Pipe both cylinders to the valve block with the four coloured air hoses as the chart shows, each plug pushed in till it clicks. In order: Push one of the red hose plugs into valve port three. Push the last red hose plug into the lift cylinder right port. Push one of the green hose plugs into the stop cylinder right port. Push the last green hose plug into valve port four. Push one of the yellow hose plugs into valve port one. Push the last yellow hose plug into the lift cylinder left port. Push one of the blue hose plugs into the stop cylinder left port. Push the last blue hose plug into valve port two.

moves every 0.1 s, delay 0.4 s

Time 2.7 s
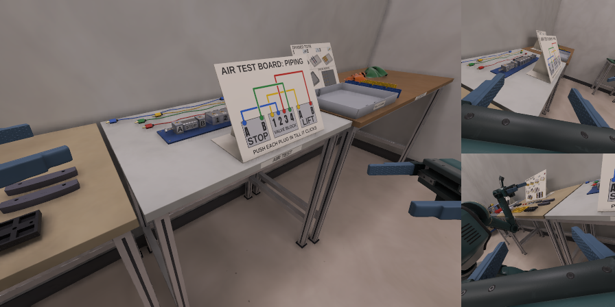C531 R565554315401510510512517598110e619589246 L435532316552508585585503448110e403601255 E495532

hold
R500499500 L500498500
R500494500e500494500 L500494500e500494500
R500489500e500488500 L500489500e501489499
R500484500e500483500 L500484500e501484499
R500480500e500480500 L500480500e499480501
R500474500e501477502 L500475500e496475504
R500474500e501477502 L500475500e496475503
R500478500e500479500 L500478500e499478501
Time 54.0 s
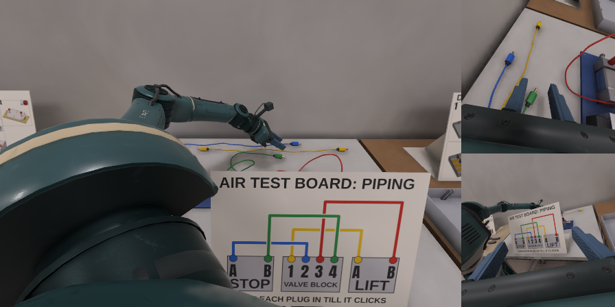C540 R609551217460510591591517538110e576586136 L551616407580560508510499400036e458552354 E555540

L499511501501503500500
L499521502501506500500
L499525501500505500500e513524496
L499521500500503500500e509522495
L499517500500502500500
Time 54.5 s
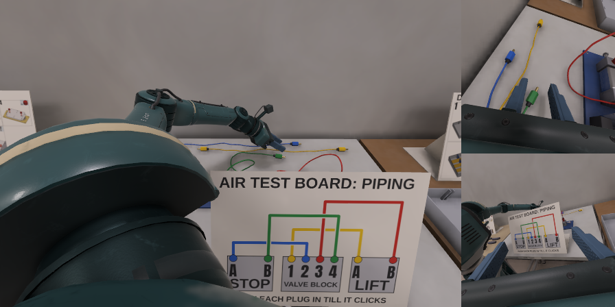C540 R609551217460510591591517538110e576586136 L551617407580560508510500401036e459554354 E555540

L500511500
L500507500
hold
hold
L500500500500500500464
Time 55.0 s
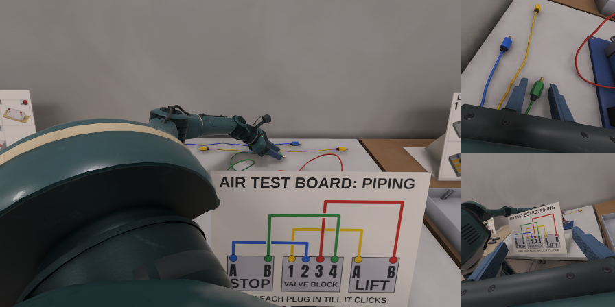C540 R609551217460510591591517538110e576586136 L551628408580560502503500400036e465564352 E555540

hold
hold
hold
hold
hold
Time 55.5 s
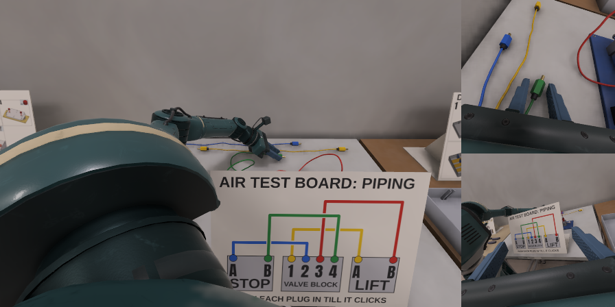C540 R609551217460510591591517538110e576586136 L550630408580560503503500400026e466565352 E555540

L500497500
L501483500e490494500
L500467500
L500454500
L500447500
L500445500
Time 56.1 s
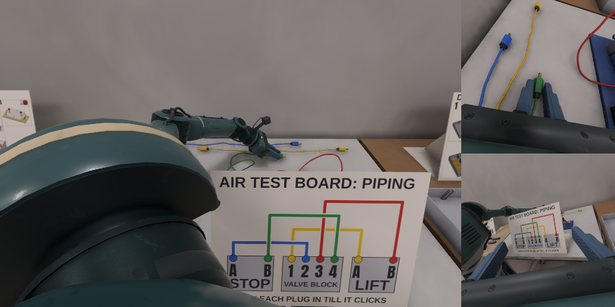C540 R609551217460510591591517538110e576586136 L550629408580560502503500400017e465565352 E555540

L500449501
L500469500500500500500
L501489500
hold
hold
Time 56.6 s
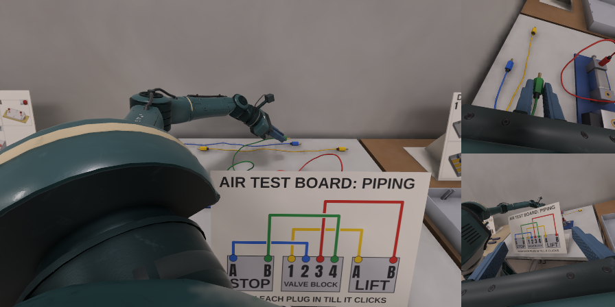C540 R609551217460510591591517538110e576586136 L550605408580560503503500400017e456553353 E555540

hold
L499490495510506499500
L498481489520513499500
L498479484526516499500
L498482482527517500500
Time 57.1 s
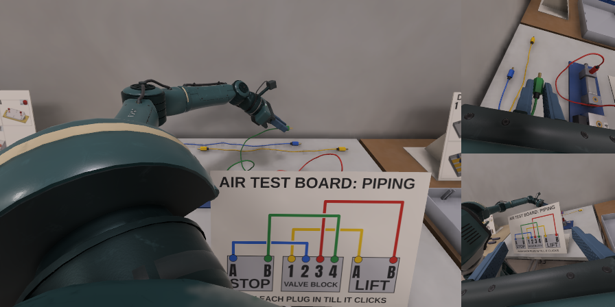C540 R609551217460510591591517538110e576586136 L551597408580560503503500400017e454550353 E555540

L498486482528517501500
L498488482528518501500
L498490482528518502500
L498491483528518503500
L498491483528518504500
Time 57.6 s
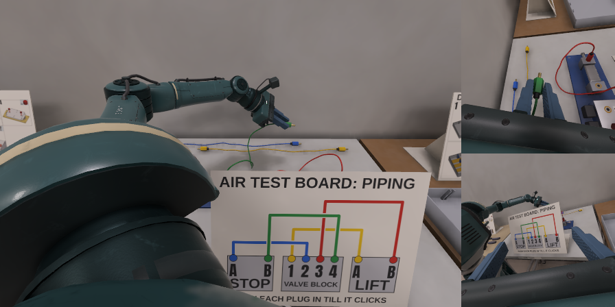C540 R609551217460510591591517538110e576586136 L550589402582558506483535408017e447547352 E555540

L498491483528518505500
L497492483527518506500
L497493483527518506500
L497493483526519507500
L498493482526519508500
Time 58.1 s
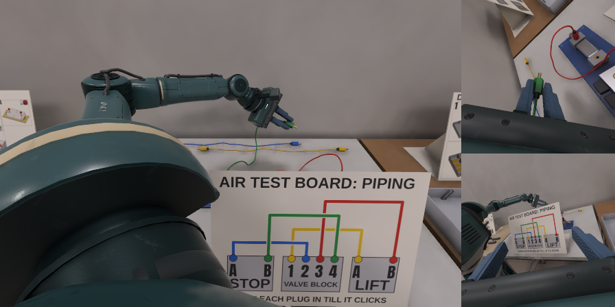C540 R609551217460510591591517538110e576586136 L549583392581557510455573449017e440543349 E555540

L498494482525520509500
L498494481524520509500
L497495480524521510500
L497497479523522510500
L497499478521524510500
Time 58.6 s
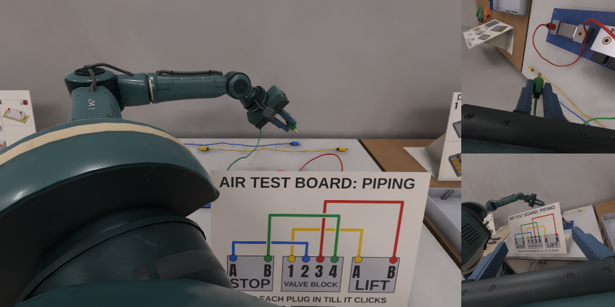C540 R609551217460510591591517538110e576586136 L547579383577562514437577508017e435540347 E555540

L497501477520524510500
L497506476519525510500
L497511476518526509500
L498518479517527508500
L498524482516527508500
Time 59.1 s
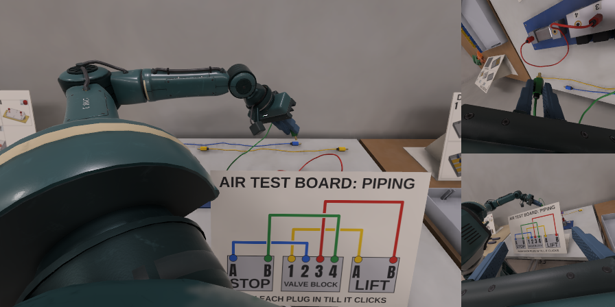C540 R609551217460510591591517538110e576586136 L546577372570570513440549563017e434539346 E555540

L498530485515527507500
L498533488513524505500
L499534493508515503500
L500533495503507501500
L500528498
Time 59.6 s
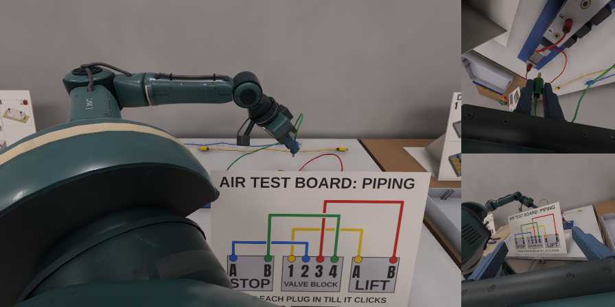C540 R609551217460510591591517538110e576586136 L545585360563578506474513596017e436540347 E555540

L499523499
L499513499
hold
hold
hold
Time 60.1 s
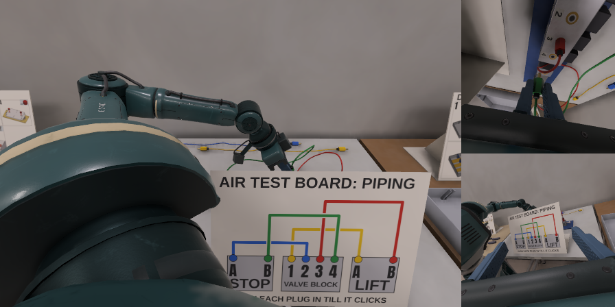C540 R609551217460510591591517538110e576586136 L544602356559580502498500600017e438544348 E555540

hold
L500508500501500499500
L499515500501500498500
L499516502501500498500
L500512505
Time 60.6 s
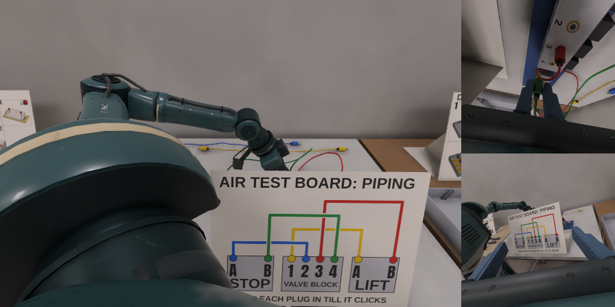C540 R609551217460510591591517538110e576586136 L544606356559580502498500600017e439544348 E555540

L501508509
L501504512
L500502512
L500501510
L500501506
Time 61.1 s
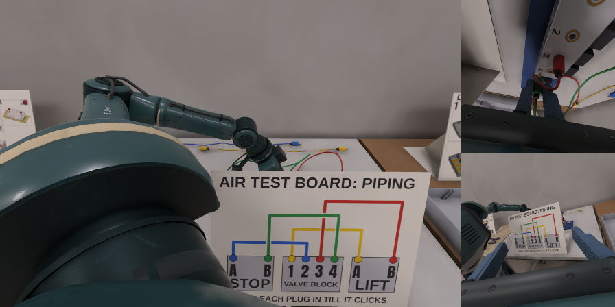C540 R609551217460510591591517538110e576586136 L544611357561579503498498600017e439546348 E555540

L500502502
L500503500
L499505500
L499506500
L500507500
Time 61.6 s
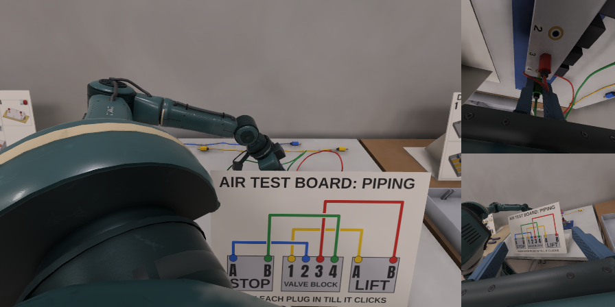C540 R609551217460510591591517538110e576586136 L545613362561579503498498600017e440547349 E555540

hold
hold
hold
L500507500
L500510500
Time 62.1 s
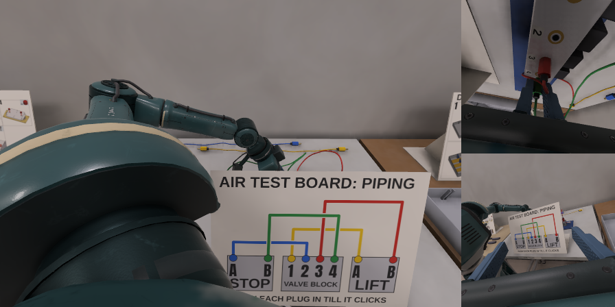C540 R609551217460510591591517538110e576586136 L545615362561579503498498600017e441547349 E555540

L500511500
L500513500
hold
L499511500
hold
hold
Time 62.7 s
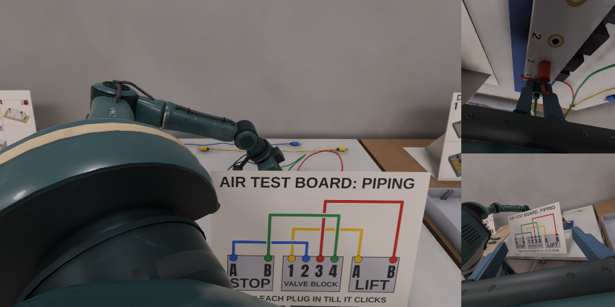C540 R609551217460510591591517538110e576586137 L545616362562579503498498600017e441548349 E555540

hold
L499503500
L500499500
L500498500
hold
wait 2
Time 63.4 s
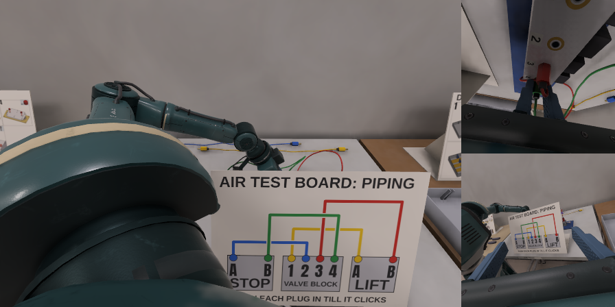C540 R609551217460510591591517538110e576586136 L545617362562578503498498600017e441548349 E555540

L500498500500500500514
L500498500500500500513
hold
hold
L498498500500500500506
L492488501
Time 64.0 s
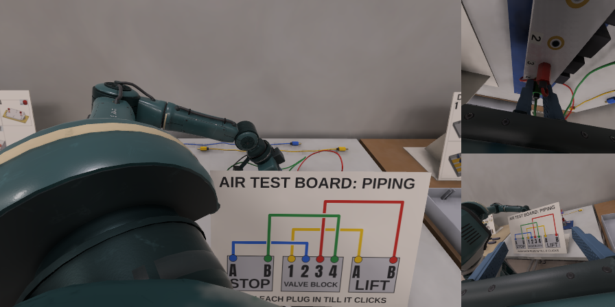C540 R609551217460510591591517538110e576586136 L545617362561579503498498600018e441548349 E555540

L485476505
L481468512501500501500
L480463521502501504500
L481463533504503510500
L482464542507504516500
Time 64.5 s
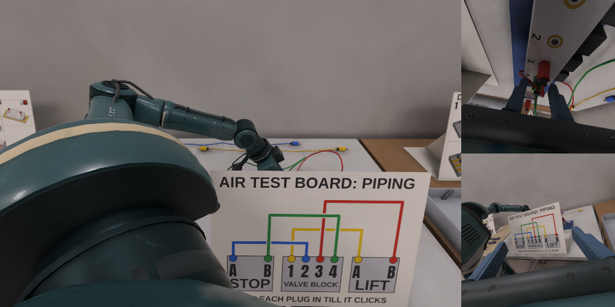C540 R609551217460510591591517538110e576586136 L543614362561579503498498600036e440547348 E555540

L480468547509504522500
L476472549510504525500
L468479547510504527500
L461487543510504529500
L454497538509503530500
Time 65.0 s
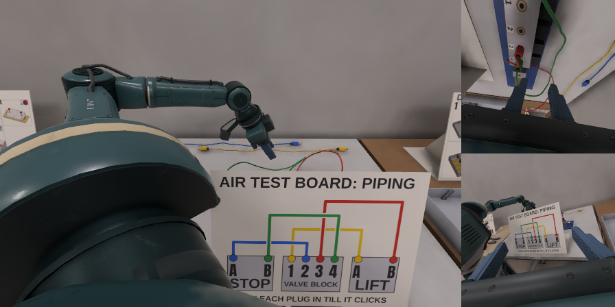C540 R609551217460510591591517538110e576586136 L533595375550587506502492600036e435540347 E555540

L450506533507502530500e513500505
L449515530505502531500
L450520527504503531500
L452525524503503530500
L454528522501503529500
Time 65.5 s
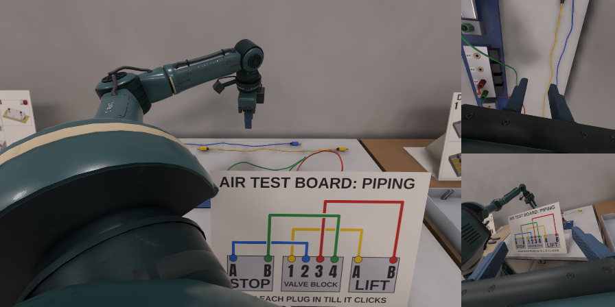C540 R609551217460510591591517538110e576586136 L514586398504598520516480597036e447544352 E555540

L457531520500503527500
L463533517500504523500
L470534514500503519500
L477534510500503514500
L486532507500502508500
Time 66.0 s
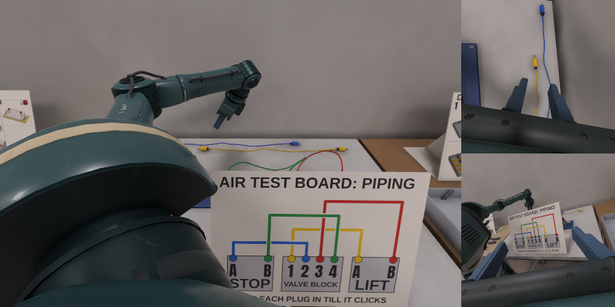C540 R609551217460510591591517538110e576586136 L488597412454585525530488595036e453547353 E555540

L493527504501501504500
L497515501
hold
L500500500
hold
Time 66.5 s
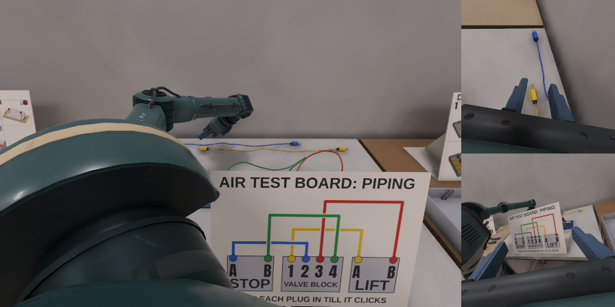C540 R609551217460510591591517538110e576586136 L473614419432568526536500593036e459555354 E555540

L501503500
L502512499499498500500
L502521499499496500500
L502523499
L501520499500498500500
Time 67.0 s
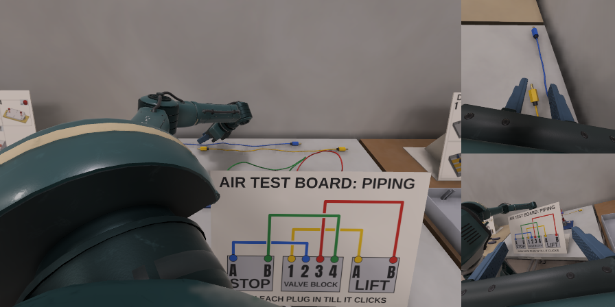C540 R609551217460510591591517538110e576586136 L472618419431567527536499593036e460556353 E555540

L500516500
L500511500
L501506500
hold
hold
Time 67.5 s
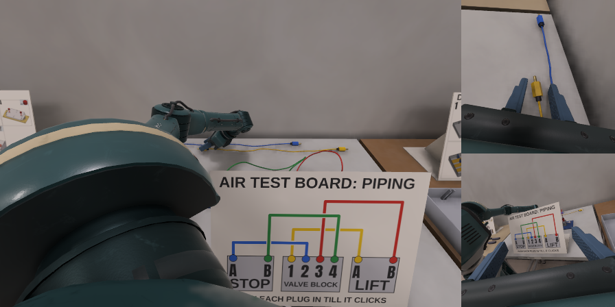C540 R609551217460510591591517538110e576586136 L473628418430567523532500595036e466562353 E555540

L500499500500500500464
hold
hold
hold
hold
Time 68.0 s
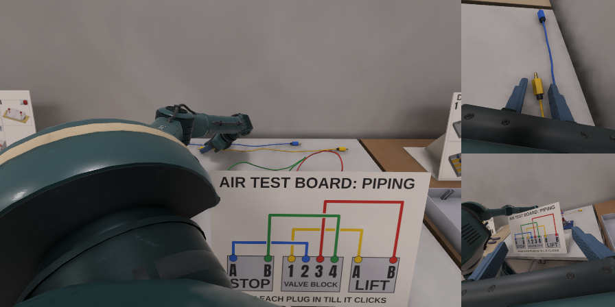C540 R609551217460510591591517538110e576586136 L473630419430567523532500595036e468563352 E555540

hold
L499497500
L500483500
L500466500e487481505
L500452500
L500446500
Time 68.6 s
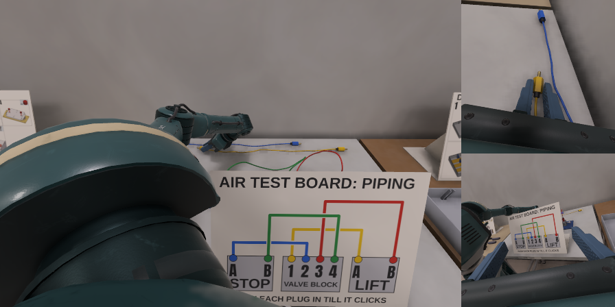C540 R609551217460510591591517538110e576586136 L473630419430567523532500595017e468563352 E555540

L500445501
L500451501
L500471500
L500490500
hold
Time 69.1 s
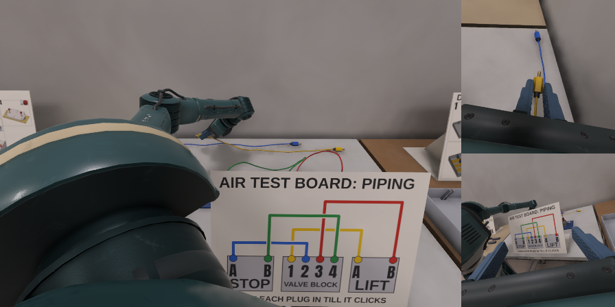C540 R609551217460510591591517538110e576586136 L473611418430568524532500595017e461554354 E555540

hold
hold
hold
L490491497500499498500
L479481493499499495500
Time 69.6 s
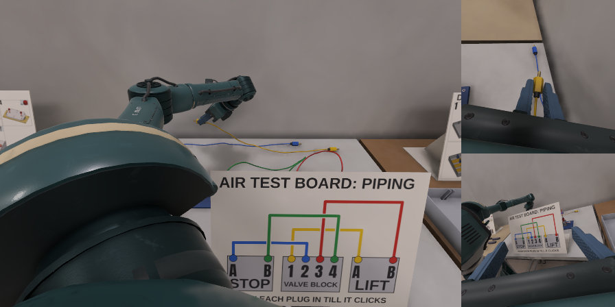C540 R609551217460510591591517538110e576586136 L473598419430567523532500595017e458550354 E555540

L467477489499499492500
L459478487499498490500
L453479484498497488500
L450479482498497485500
L448480479498497483500e448475464
L449480476498496482500e452481459
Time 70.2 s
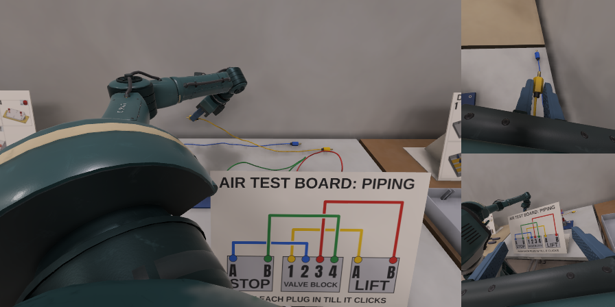C540 R609551217460510591591517538110e576586136 L465591416434572523531499595017e447545352 E555540

L454481471497496481500e456485454
L464483466497497480500e462491454
L495488460498496480500e471497460
L527493457498496480500e480505470
L549495462497496480500
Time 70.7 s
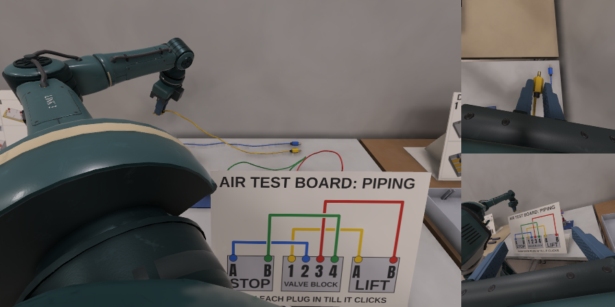C540 R609551217460510591591517538110e576586136 L438580405456588518525493597017e419532335 E555540

L558497469497496479500
L561498473497496478500
L563498474497496478500
L563499475497497479500e501512503
L564500476497497480500e502514506
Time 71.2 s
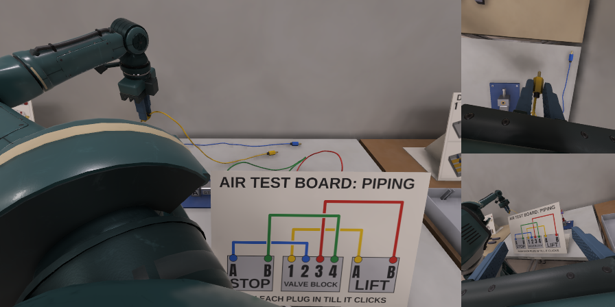C540 R609551217460510591591517538110e576586136 L441574385491599513515489598017e405532316 E555540

L564501477498496480500
L564503477498496480500
L563507476498497482500
L561513477498497483500
L554523479498498485500
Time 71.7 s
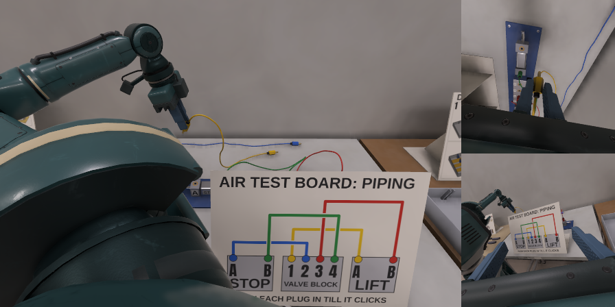C540 R609551217460510591591517538110e576586136 L473573371528596509504489599017e405537316 E555540

Re500501500 L543532482499498487500e506503510
L529538487499498489500e505503506
Re500501500 L517540492499499491500e503501505
L508538495e505499506
L503535498501500499500
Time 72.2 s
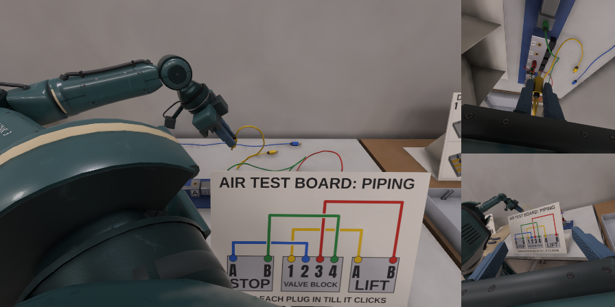C540 R609551217460510591591517538110e576586136 L505579359556582508495493600017e408539320 E555540

L501530499
L500523499500500500500
L499513500
hold
hold
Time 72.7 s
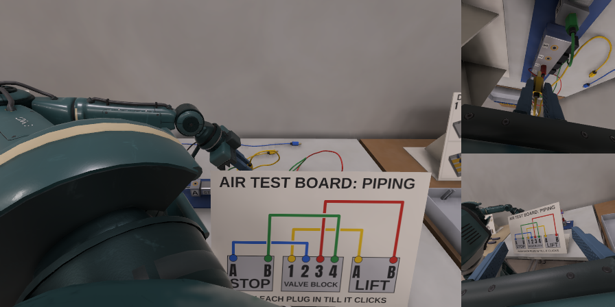C540 R609551217460510591591517538110e576586136 L514599355566574509493494600017e410539324 E555540

hold
L500506508499500499500
L499512515498500498500
L498514516
L499511513
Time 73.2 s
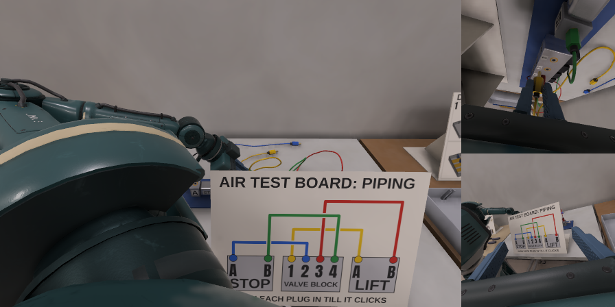C540 R609551217460510591591517538110e576586136 L514605355566574509493494600017e411539326 E555540

L500509507
L500508503
L499508500
L499508500
L500507500
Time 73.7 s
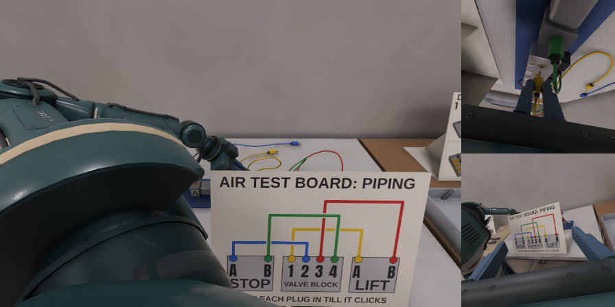C540 R609551217460510591591517538110e576586136 L514611362568573508493496600017e414539329 E555540

L500507500499500500500
hold
hold
hold
L500505499
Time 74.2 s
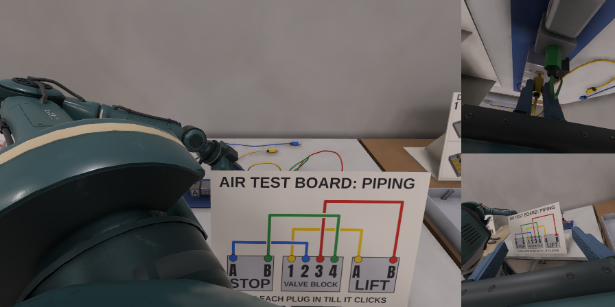C540 R609551217460510591591517538110e576586136 L514614362568573508493496600017e415540331 E555540

L500509499
L499511500
L499512500
L499511500
hold
hold
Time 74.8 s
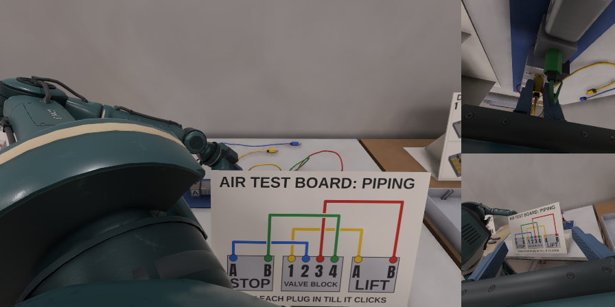C540 R609551217460510591591517538110e576586137 L514616362568573508493496600017e416540332 E555540

L499503500
L499499500
hold
hold
L500498500
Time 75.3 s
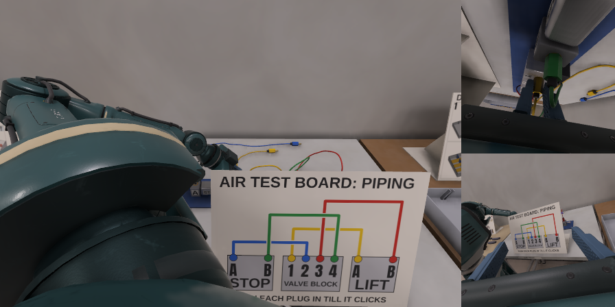C540 R609551217460510591591517538110e576586137 L514617362569572508493496600017e417540333 E555540

hold
L500498500500500500514
L500498500500500500513
hold
L500501500
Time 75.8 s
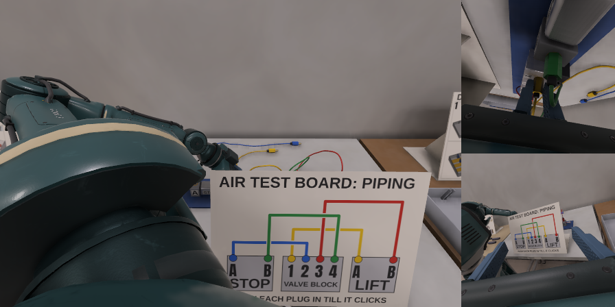C540 R609551217460510591591517538110e576586136 L514617362567574507493497600017e417540332 E555540

L499499500500500500506
L492490500e488502487
L484478501
L480468504499498499500
L481462509496495499500
